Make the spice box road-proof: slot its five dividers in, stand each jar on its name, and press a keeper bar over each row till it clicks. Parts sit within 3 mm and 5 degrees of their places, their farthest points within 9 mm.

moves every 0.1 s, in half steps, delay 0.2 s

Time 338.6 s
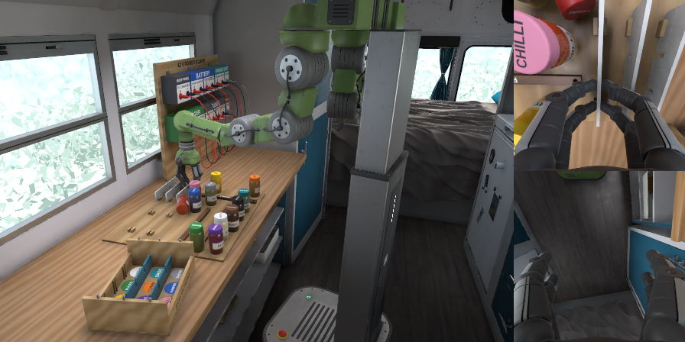C522 R616619685500600500413500550126t518426647i518574647m482574647r482426647e590582617 L430649586500600500404499527002t518508647i518491647m482490648r482508648e490581537

L500496497t500482490i500525485m500526485r500473484
L500474497i500525486m500525486r500474485
L501448496
L502424489500498500500
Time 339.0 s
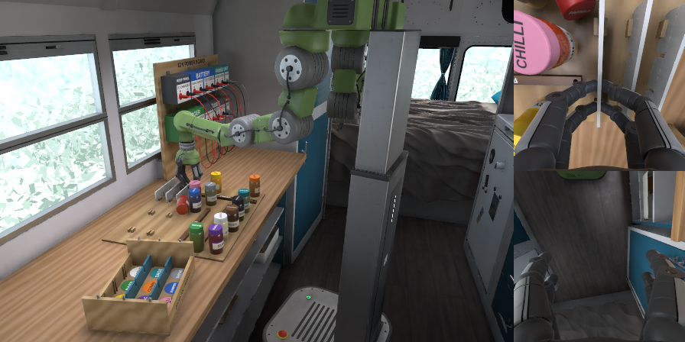C522 R616619685500600500413500550126t518426647i518574647m482574647r482426647e590582617 L430647585500600500404500527000t518507646i518492646m482492646r482507647e490580537

L500408479500494500500
L497404460501484498500
L498414442500474497500
L498436424498468499500
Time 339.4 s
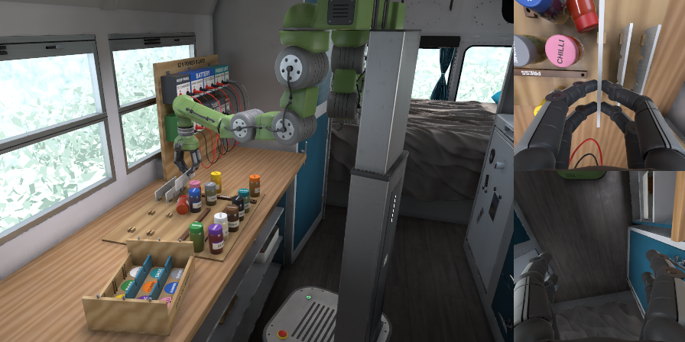C522 R616619685500600499413500550126t518426647i518574647m482574647r482426647e590582617 L430629581499600501402499522000t518507646i518492646m482492646r482507647e492575534

L497456410498464499500
L496476401498462499500
L494490397498462499500
L494498397498464499500
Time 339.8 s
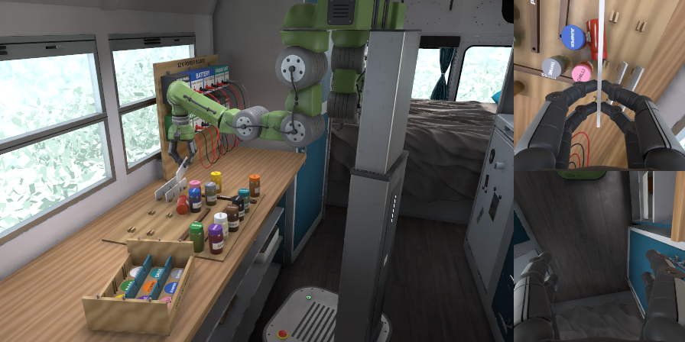C522 R616619685500600500413500550126t518426647i518574647m482574647r482426647e590582617 L429619563499600501400499496000t518507646i518492646m482492646r482507647e495572525

L494500397498464499500
L496500398498462499500
L497500397498462499500e511516467
L496500395498462499500
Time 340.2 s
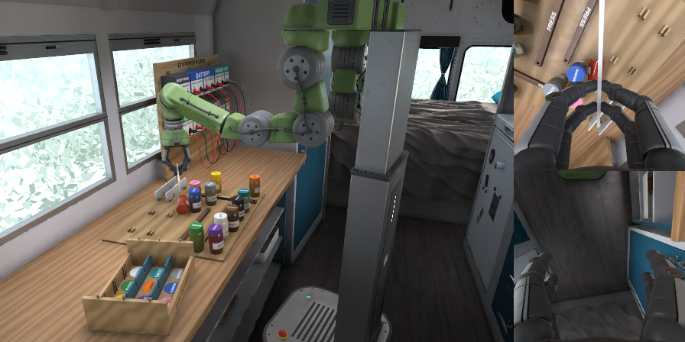C522 R616619685500600500413500550126t518426647i518574647m482574647r482426647e590582617 L428619541499600501405500469000t518507646i518492646m482492646r482507647e499574516

L494502397498464499500
L495500400498464499500
L496502398498462499500
L496500398500462500500
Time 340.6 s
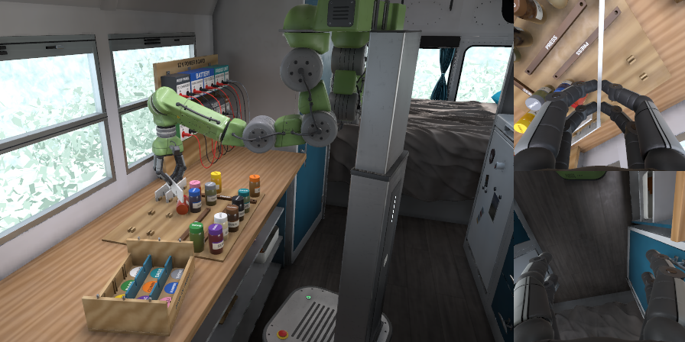C522 R616619685500600499413500550126t518426647i518574647m482574647r482426647e590583617 L427619519500600501418501443000t518507646i518492646m482492646r482507647e501576510

L496500398500464500500
L497500400497464500500
L497500400497464500500
L496500398500464500500e487494470
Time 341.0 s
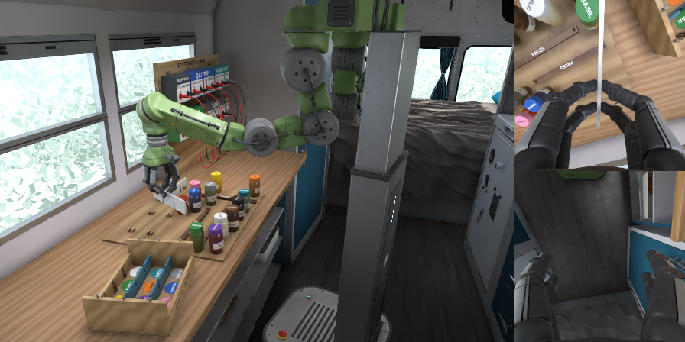C522 R616619684500600500413500550126t518426647i518574647m482574647r482426647e590583617 L426619497500600501437501423000t518507646i518492646m482492646r482507646e500577503

L496504398500464500500e485492468
L496506401497462500500
L496510401497462500500
L496518401497464500500
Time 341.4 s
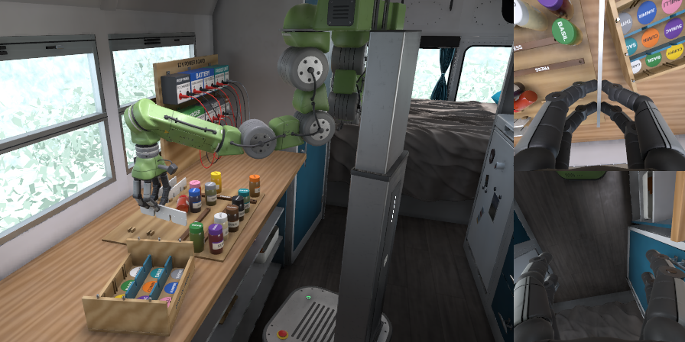C522 R616619684500600500413500550126t518426647i518574647m482574647r482426647e590583617 L425620475500600501461501408000t518507646i518492646m482492646r482507646e496576496

L496530404500466500500
L497546415500470500500
L497556431499476502500
L500556457499486502500
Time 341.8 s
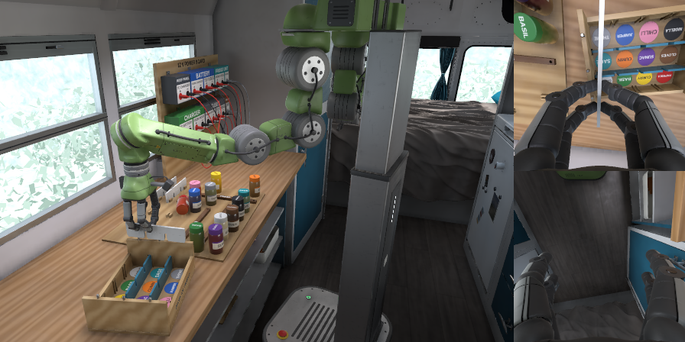C522 R616619684500600500413500550126t518426647i518574647m482574647r482426647e590582617 L424627455501600502486502401000t518507646i518492646m482492646r482507646e491579488

L500546482499494502500
L501526496
L502508501
hold
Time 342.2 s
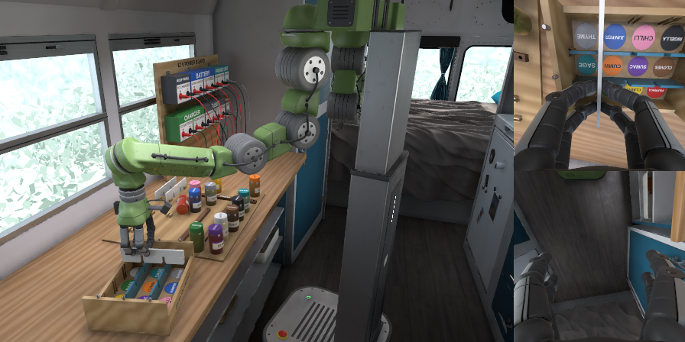C522 R616619684500600500413500550126t518426647i518574647m482574647r482426647e590583617 L423636448500600501493501400000t518507646i518492646m482492646r482507646e490583485

hold
hold
hold
hold
L503498500
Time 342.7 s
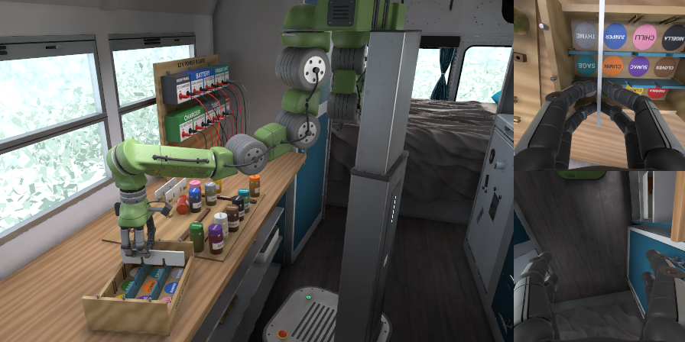C522 R616619684500600500413500550126t518426647i518574647m482574647r482426647e590583617 L423637449500600501492501400000t518507646i518492646m482492646r482507646e490583485

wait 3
L500504500498500499500
L499512502497500500500
L499516502
L500518500
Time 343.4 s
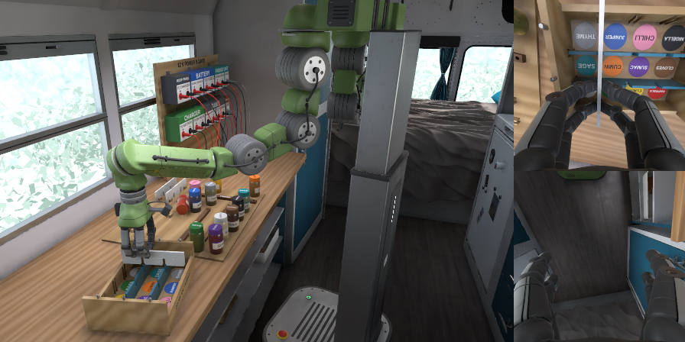C522 R616619684500600500413500550126t518426647i518574647m482574647r482426647e590583617 L423638449500600500492500400000t518507646i518492646m482492646r482507646e490584486

L501522498
L501528498
L501530498
L502530501
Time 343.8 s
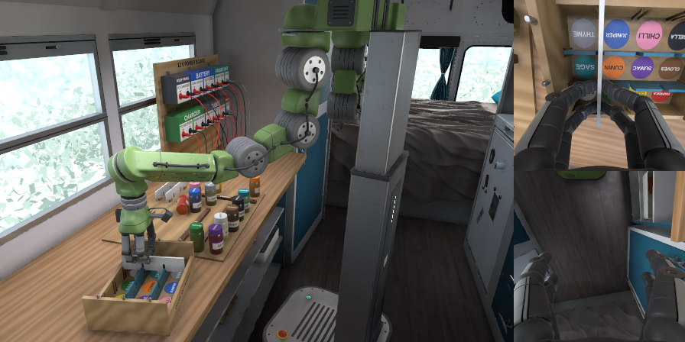C522 R616619684500600500413500550126t518426647i518574647m482574647r482426647e590583617 L423643449500600500492500400000t518507646i518492646m482492646r482507646e490586486

L503526500
L501520498
L501510498
hold
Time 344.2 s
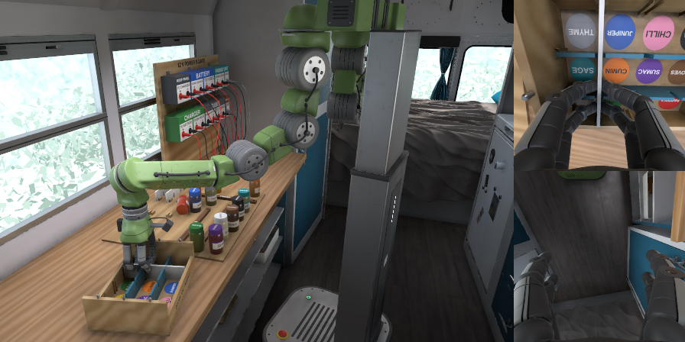C522 R616619684500600500413500550126t518426647i518574647m482574647r482426647e590583617 L423649449500600500492500400000t518507646i518492646m482492646r482507646e491588486

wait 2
Lt500492496i500513494m500513494r500486493
Lt500501500i500501500m500501500r500499500
Li500499500m500499500r500501500
Lt500501500i500499500m500499500r500501500
Lt500501500i500498500m500498500r500502500
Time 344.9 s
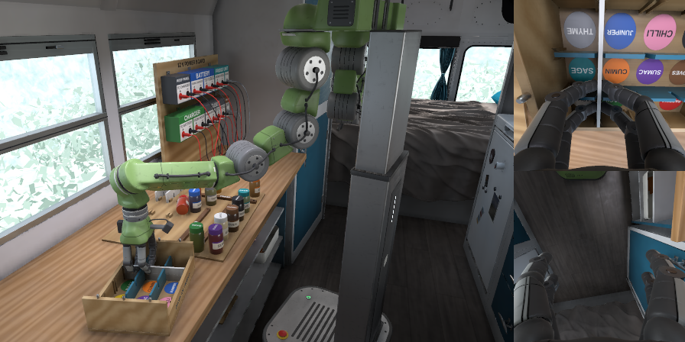C522 R616619684500600500413500550126t518426647i518574647m482574647r482426647e590583617 L423649449500600500492499400002t518509646i518491646m482491647r482509647e491588486

Lt500502500i500498500m500498500r500502500
Lt500507500i500494500m500494500r500507500
Lt500506500m500495500
Li500496500
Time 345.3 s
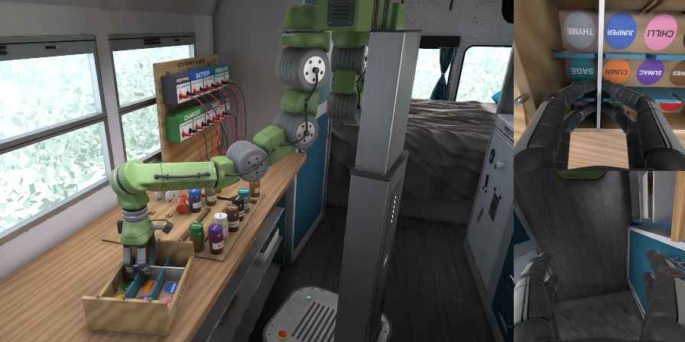C522 R616619684500600500413500550126t518426647i518574647m482574647r482426647e590583617 L423650449500600500492500400008t518512646i518488646m482488647r482511647e491588486

hold
L502482501
L500450503
L501422511500504500500
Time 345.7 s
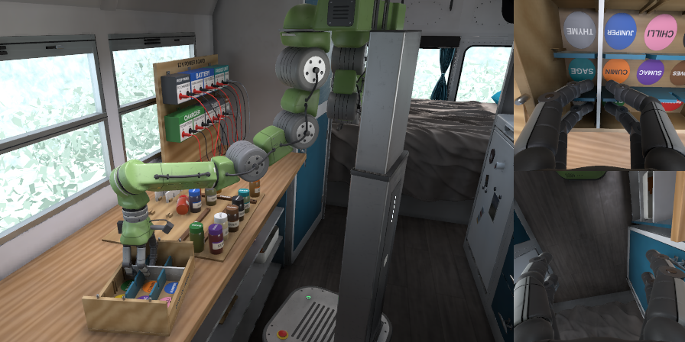C522 R616619684500600500413500550126t518426647i518574647m482574647r482426647e590583617 L423648449500600500492500400016t518516646i518484647m482484647r482516647e491588486

L501408530500510500500
L499418552501520498500
L496446574501530498500
L496472587501536498500
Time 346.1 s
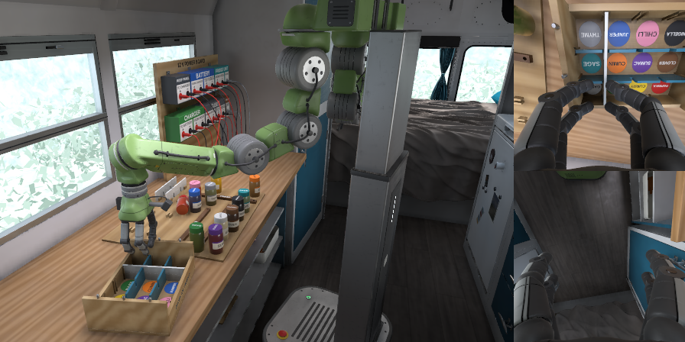C522 R616619684500600500413500550126t518426647i518574647m482574647r482426647e590583617 L423631455499600500484499401016t518516646i518484647m482484647r482516647e491582489

L495488591501538498500
L495496591500538500500
L496500592500538500500
L498502591501538498500
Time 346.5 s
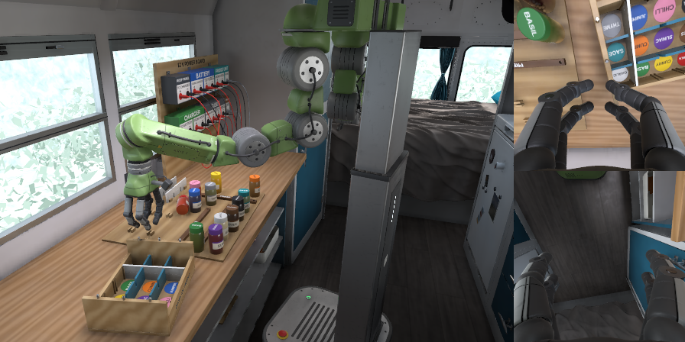C522 R616619684500600500413500550126t518426647i518574647m482574647r482426647e590583617 L421627475500600499458499409016t518516646i518484647m482484647r482516647e494581496

L496500590501538498500
L496500590503536500500
L496500590503536500500
L495500588500538500500
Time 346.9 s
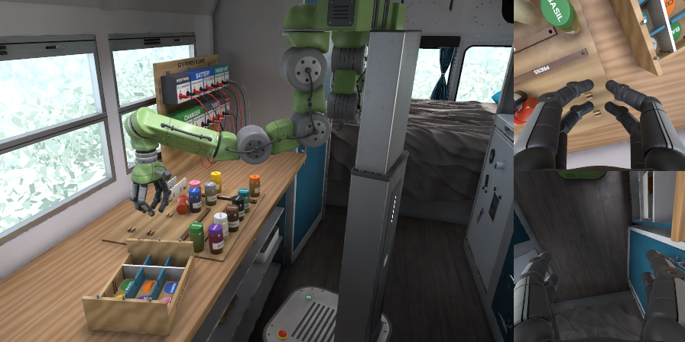C522 R616619684500600500413500550126t518426647i518574647m482574647r482426647e590583617 L420627495500600499434500425016t518516646i518484647m482484647r482516647e495581503

L495498588500538500500
L496500590503538500500
L496502590503538500500
L496502590502538501500
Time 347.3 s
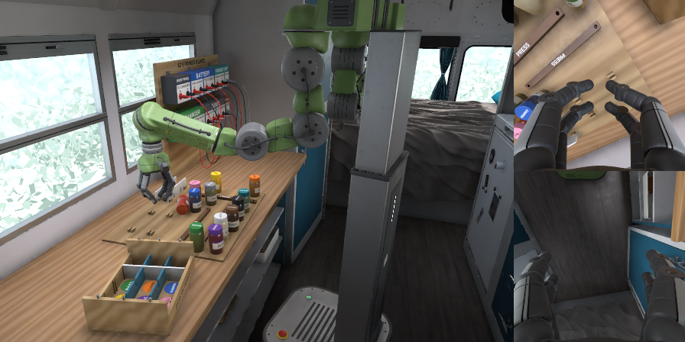C522 R616619685500600500413500550126t518426647i518574647m482574647r482426647e590583617 L419627515500600499415500447016t518516646i518484647m482484647r482516647e494581509

L496502590502536501500
L496504590502536501500
L497504588502538501500
L496508587501538498500
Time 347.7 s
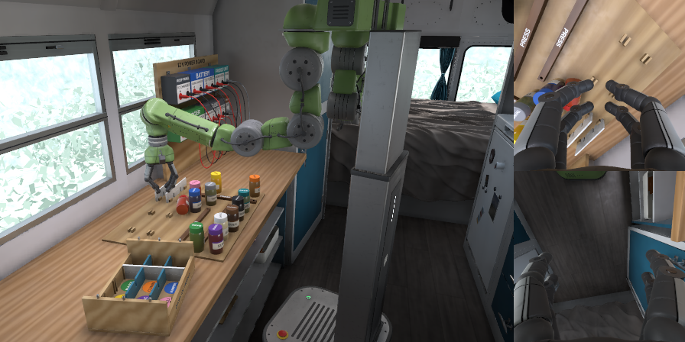C522 R616619685500600500413500550126t518426647i518574647m482574647r482426647e590583617 L418628536500600499404500473016t518516646i518484647m482484647r482516647e491580516

L495510588501538498500e478488537
L495514588502538501500e481490540
L496518587502538501500e481492540
L496528584502534501500e480494541
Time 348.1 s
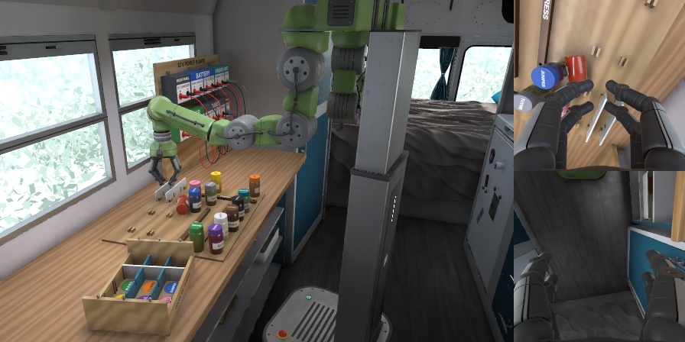C522 R616619685500600500413500550126t518426647i518574647m482574647r482426647e590583617 L417631555500600499400500502016t518516646i518484647m482484647r482516647e486578525

Re497490497 L496540581502530501500
L497548564503524500500
L498548536
L499536513503504503500
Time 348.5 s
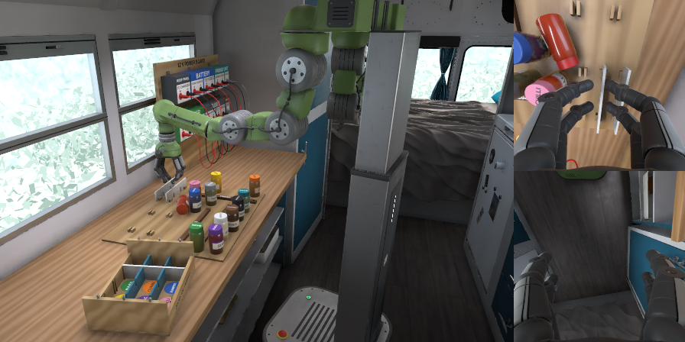C522 R616619685500600500413500550126t518426647i518574647m482574647r482426647e590581617 L416639573501600499403501525016t518516646i518484647m482484647r482516647e482576534

L500516500
L501502496502500501500
hold
hold
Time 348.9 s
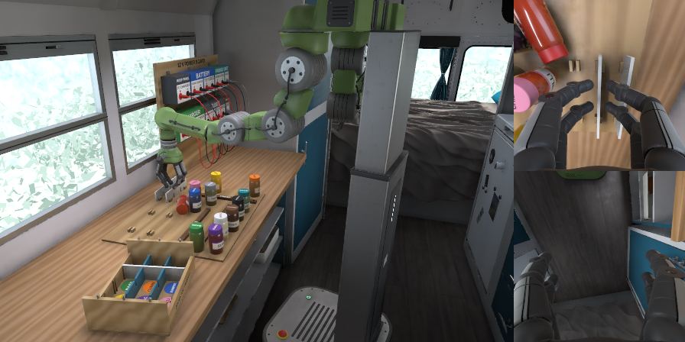C522 R616619685500600500413500550126t518426647i518574647m482574647r482426647e590581617 L416644575500600500404500527016t518516646i518484647m482484647r482516647e481578535

hold
hold
L498500496
hold
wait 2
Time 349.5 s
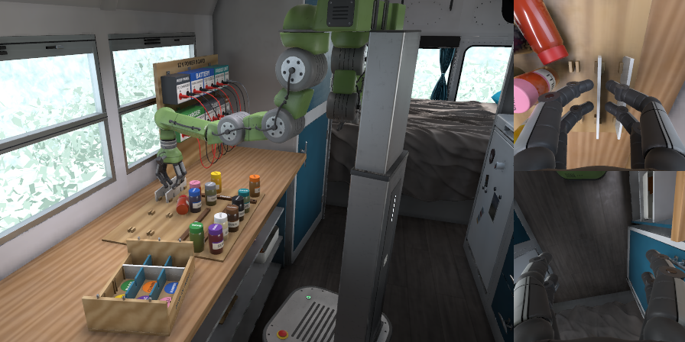C522 R616619685500600500413500550126t518426647i518574647m482574647r482426647e590581617 L415644575500600500404500527016t518516646i518484647m482484647r482516647e481578535

L501510498t500495500i500505500m500505500r500494500
L503522500
L504526498t500495500i500505500m500505500r500494499
L501520498t500495500i500505500m500505500r500494499
L501510498t500495500i500505500m500505500r500494500
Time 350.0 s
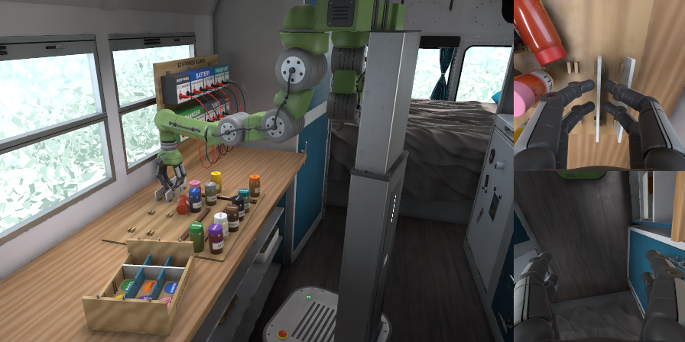C522 R616619685500600500413500550126t518426647i518574647m482574647r482426647e590581617 L416647575500600500404500527008t518512646i518488647m482488647r482512647e481580535

Lt500495500i500505500m500505500r500495500
L501500496t500497499i500506498m500506498r500495498
Lt500491495i500515492m500516492r500486492
Lt500484491i500524486m500524486r500477486
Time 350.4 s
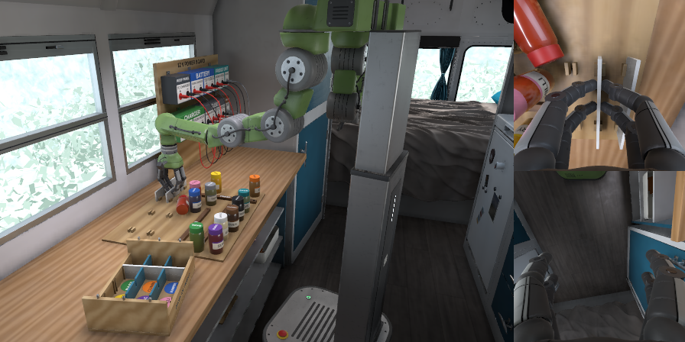C522 R616619685500600500413500550126t518426647i518574647m482574647r482426647e590581617 L416649575500600500404500527002t518508647i518490648m482490648r482508648e481580535

L501496498t500483490i500525485m500526485r500475485
L500474497i500524486m500525486r500476486
L501450493
L505430476500494500500
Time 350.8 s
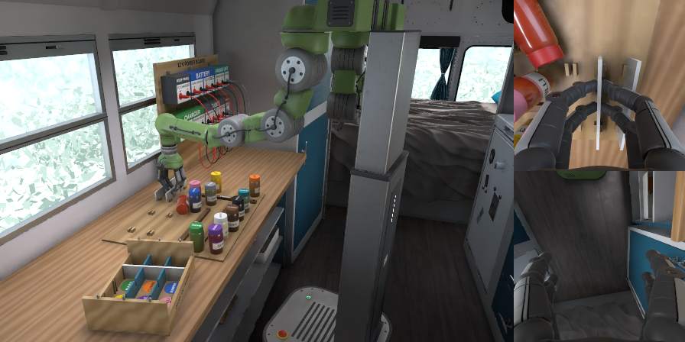C522 R616619685500600500413500550126t518426647i518574647m482574647r482426647e590581617 L416649575500600500404500527000t518507646i518492646m482492646r482507646e481580535

L507420453500488500500
L509426428501480498500
L512442410501472498500
L513458400498468499500
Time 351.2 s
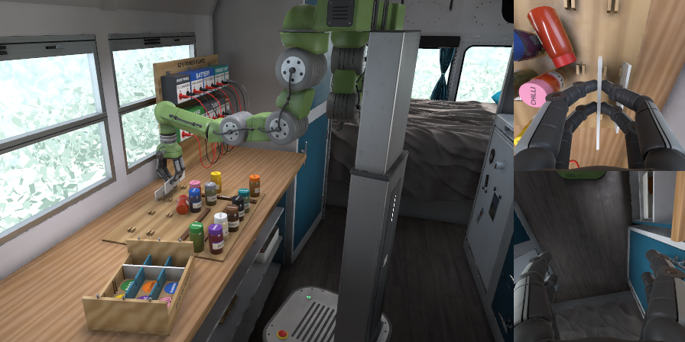C522 R616619685500600499413500550126t518426647i518574647m482574647r482426647e590581617 L416634568499600500402499521000t518507646i518492646m482492646r482507646e485577529

L513468397498464499500
L513476394498462499500
L514482390498464499500
L514488390500464497500
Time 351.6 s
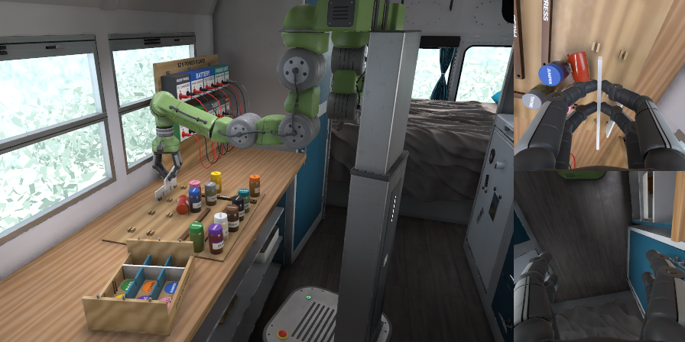C522 R616619684500600500413500550126t518426647i518574647m482574647r482426647e590581617 L419625547499600501400499496000t518507646i518492646m482492646r482507646e492577519

L515492391498462499500
L515494391498462499500
L514498390498464499500
L514500390498464499500
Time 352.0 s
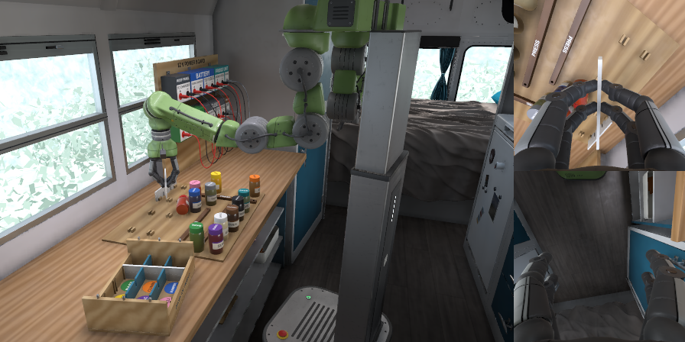C522 R616619685500600500413500550126t518426647i518574647m482574647r482426647e590581617 L422622524499600501405499469000t518507646i518492646m482492646r482507646e497578510

L514500390498464499500
L517500390498464499500
L515500391498464499500
L515500391498464499500
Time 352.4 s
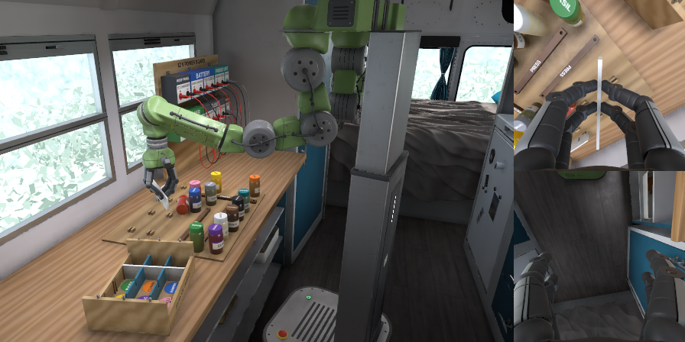C522 R616619685500600500413500550126t518426647i518574647m482574647r482426647e590581617 L425622500500600501417500445000t518507646i518492646m482492646r482507646e500579504

L515500391500464500500
L516502394499464502500
L514502393497464500500
L514502393498464499500
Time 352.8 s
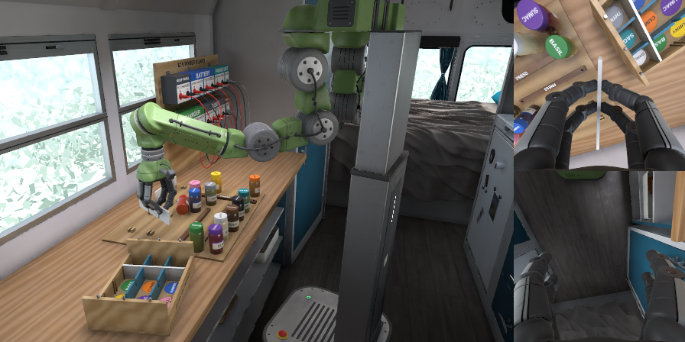C522 R616619684500600500413500550126t518426647i518574647m482574647r482426647e590581617 L428622477500600501435501424000t518507646i518492646m482492646r482507646e500579497

L514504393498464499500e487492460
L516508394497464500500
L516510394499464502500
L516514394499464502500
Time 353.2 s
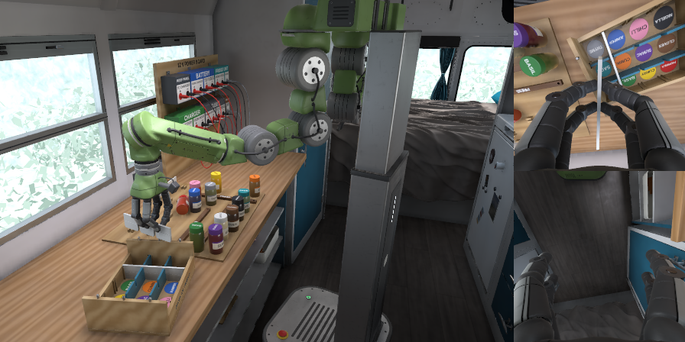C522 R616619684500600500413500550126t518426647i518574647m482574647r482426647e590581617 L431623453500600501458501409000t518507646i518492646m482492646r482507646e496578488

L514520396497466500500
L513530403497470500500
L511536417499478502500
L507540443499486502500
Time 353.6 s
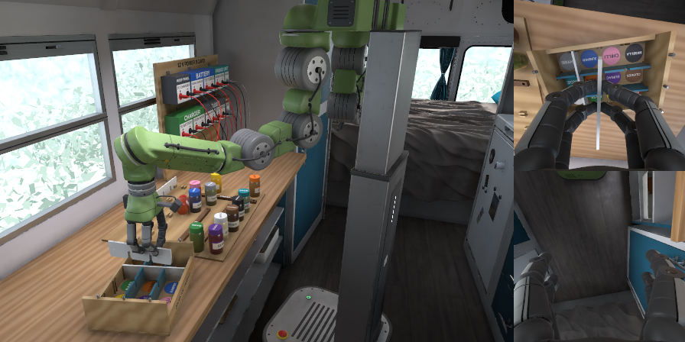C522 R616619684500600500413500550126t518426647i518574647m482574647r482426647e590581617 L434628430500600500483500401000t518507646i518492646m482492646r482507646e493578476

L505540470
L504524490497498500500
L500506500
hold
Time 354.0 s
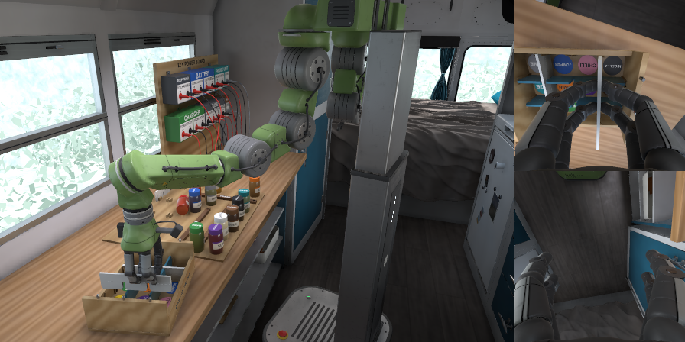C522 R616619684500600500413500550126t518426647i518574647m482574647r482426647e590581617 L436636419500600501493501400000t518507646i518492646m482492646r482507646e492580472

hold
hold
hold
L502498501
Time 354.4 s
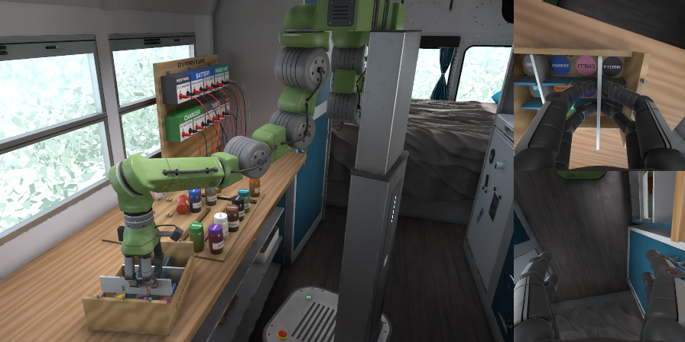C522 R616619684500600500413500550126t518426647i518574647m482574647r482426647e590581617 L436636419500600499493500400000t518507646i518492646m482492646r482507646e492581472

L503498503
hold
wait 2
L500506500502500501500
L500514500
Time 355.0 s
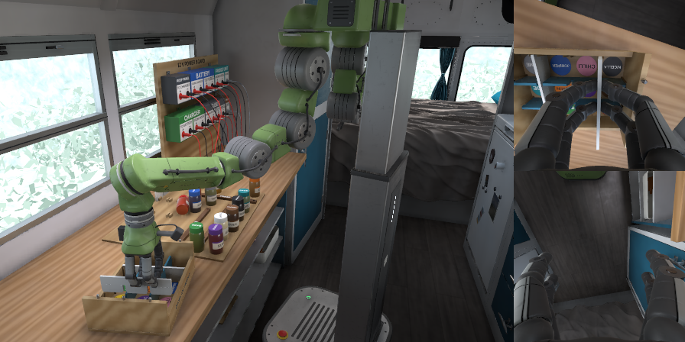C522 R616619684500600500413500550126t518426647i518574647m482574647r482426647e590581617 L436636420500600499493499400000t518507646i518492646m482492646r482507646e492581472

L500518500
L500520500
L500522500
L501526498
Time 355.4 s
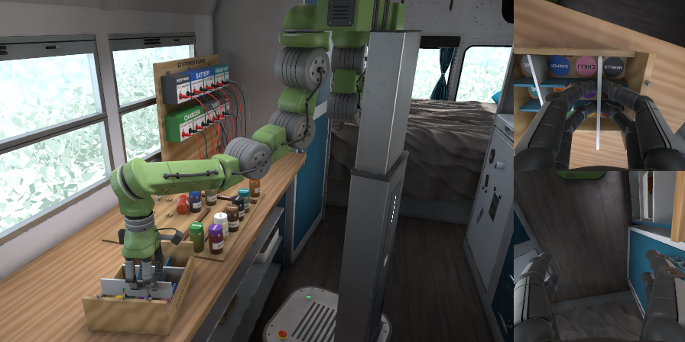C522 R616619684500600500413500550126t518426647i518574647m482574647r482426647e590581617 L436640420500600500493500400000t518507646i518492646m482492646r482507646e492582472

L503530500
L503530500
L502526501
L502520501
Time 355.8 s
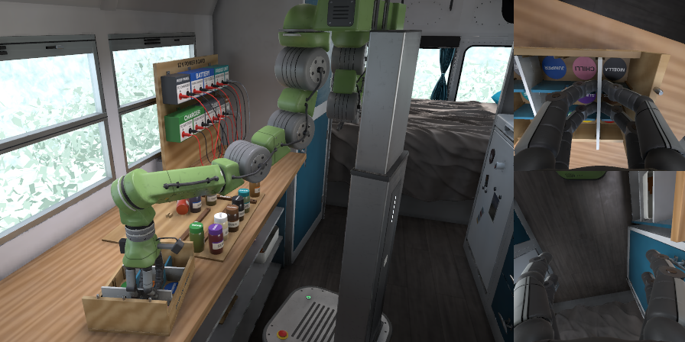C522 R616619684500600500413500550126t518426647i518574647m482574647r482426647e590581617 L436646419500600500493500400000t518507646i518492646m482492646r482507646e492584472

L503510500
hold
hold
Lt500492496i500512494m500513494r500487494
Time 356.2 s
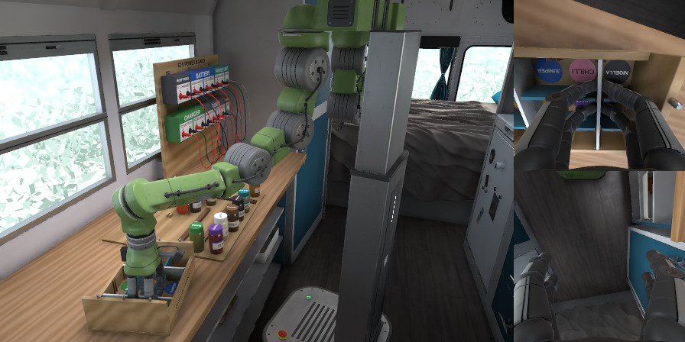C522 R616619684500600500413500550126t518426647i518574647m482574647r482426647e590581617 L436649420500600500493500400000t518507646i518492646m482492646r482507646e492585472

Lt500499500i500501500m500501500r500499500
Lt500501500i500499500m500499500r500501500
Lt500501500i500499500m500499500r500501500
Lt500502499i500498499m500498499r500502499
L500500500t500502500i500498500m500498500r500502500
Lt500506500i500494500m500494500r500506500
hold
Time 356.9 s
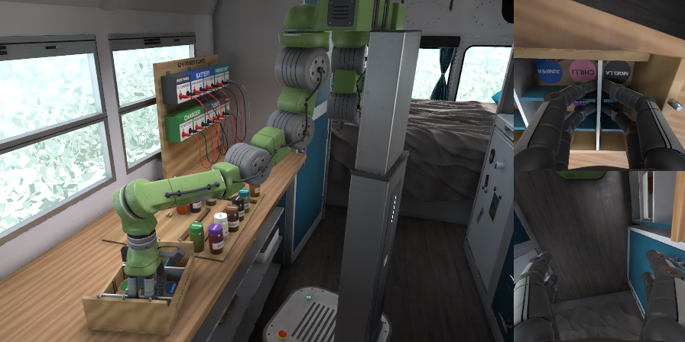C522 R616619684500600500413500550126t518426647i518574647m482574647r482426647e590581617 L436650420500600500493500400004t518510646i518490646m482489646r482510646e492585472

hold
hold
L502480501t500502501
L502452504
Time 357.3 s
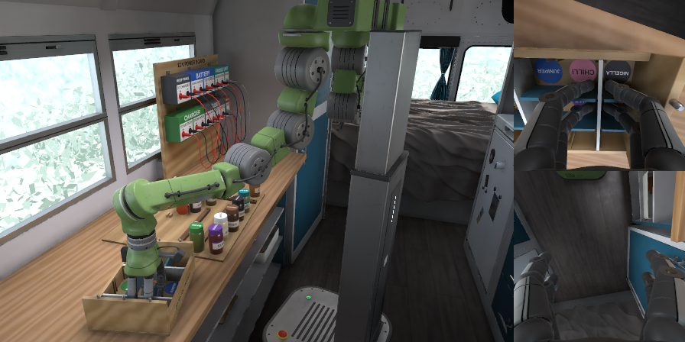C522 R616619684500600500413500550126t518426647i518574647m482574647r482426647e590581617 L436650420500600500493500400014t518515646i518484646m482484647r482515646e492585472

L496432523500504500500
L491428553501512498500
L488436577501522498500t500499500
L484454592501528498500
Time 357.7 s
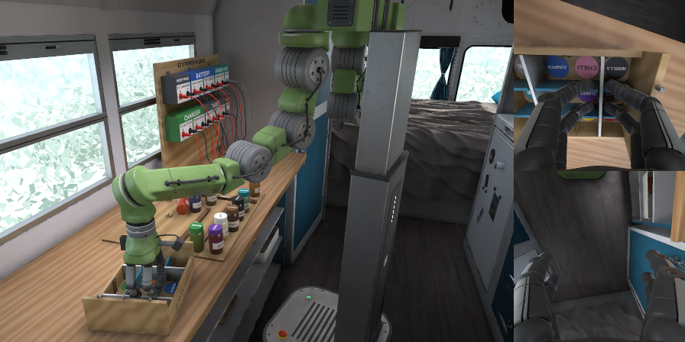C522 R616619684500600500413500550126t518426647i518574647m482574647r482426647e590581617 L435639423499600500491500400017t518517647i518484646m482484647r482515646e493583475

L481470603501534498500
L480482605501536498500
Re500502500 L480490605503536500500e513494546
L482496606503536500500
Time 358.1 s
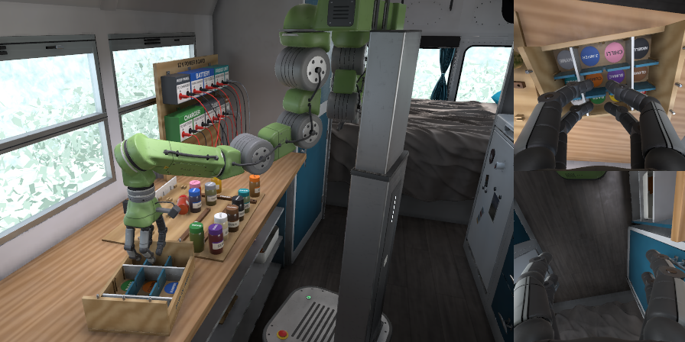C522 R616619684500600500413500550126t518426647i518574647m482574647r482426647e590581617 L431629443500600499469499405016t518516647i518484646m482484647r482515646e495582486

L482498606501536498500
L482500606500536500500
L480500605502534501500
L480500605503534500500
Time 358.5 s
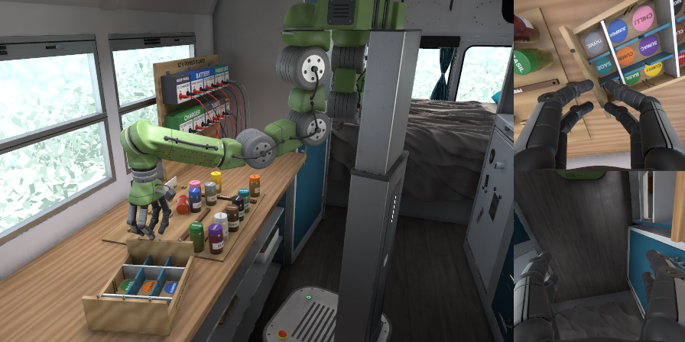C522 R616619684500600500413500550126t518426647i518574647m482574647r482426647e590582617 L426628467500600499444500417016t518516647i518484646m482484647r482515646e497582495

L480498605503536500500
L481500603503536500500
L481500603502536501500
L481498603502534501500
